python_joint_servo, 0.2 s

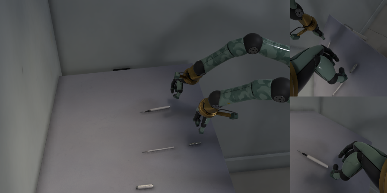R joints 122 -3 -21 74 -31 -22 113, 551 -331 55, 43 7 -90, 14 -99 -1, 12, tips 14 22 91, 14 57 91, 5 36 62. L joints 121 -9 31 62 10 -30 -80, 494 -66 64, 31 3 -95, -9 100 0, 12, tips 14 -22 90, 14 -57 92, 5 -37 62. Torso joints 527. Camera 686 1321 1022, -1 -87 -50, -100 6 -8
right.servo_j([2.138, -0.058, -0.374, 1.283, -0.538, -0.392, 1.968])
right.gripper.move(0.012)
right.move_thumb(0.014, 0.022, 0.091)
right.move_index(0.014, 0.057, 0.091)
right.move_middle(0.005, 0.036, 0.062)
left.servo_j([2.115, -0.161, 0.547, 1.087, 0.171, -0.528, -1.395])
left.gripper.move(0.012)
left.move_thumb(0.014, -0.022, 0.090)
left.move_index(0.014, -0.057, 0.092)
left.move_middle(0.005, -0.037, 0.062)
torso.move(0.527)

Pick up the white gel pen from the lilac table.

right.servo_j([1.990, -0.032, -0.373, 1.123, -0.524, -0.408, 1.975])
right.move_thumb(0.014, 0.022, 0.090)
right.move_middle(0.005, 0.036, 0.063)
left.servo_j([2.112, -0.163, 0.547, 1.084, 0.171, -0.529, -1.395])
left.gripper.move(0.011)
